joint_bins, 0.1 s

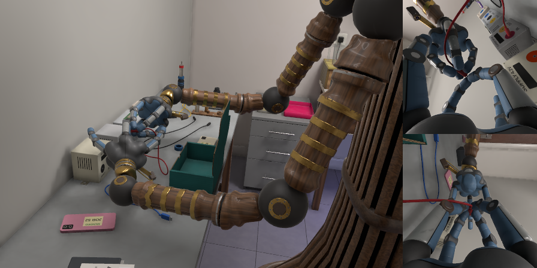R joints 51 23 -64 87 98 -68 -38, 685 -9 976, 17 97 -15, 67 -1 74, 11, tips 0 -14 179, 15 1 178, 1 17 179, -15 -1 179. L joints 46 21 -62 74 123 -61 -102, 717 4 975, 30 -94 17, 5 -17 -98, 0, tips 0 7 163, 116 0 176, 0 -8 164, -116 0 176. Torso joints 441. Base. Camera 330 1024 1465, 13 -90 -42, -99 -16 5

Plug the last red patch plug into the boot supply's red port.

128 128 128 128 128 128 128 0 128 129 127 127 128 126 128 127 127 129 128 127 128 128 128 128 128 128 128 0 128 129 128 128 128 128 128 127 128 128 128 128 128 128 128 128
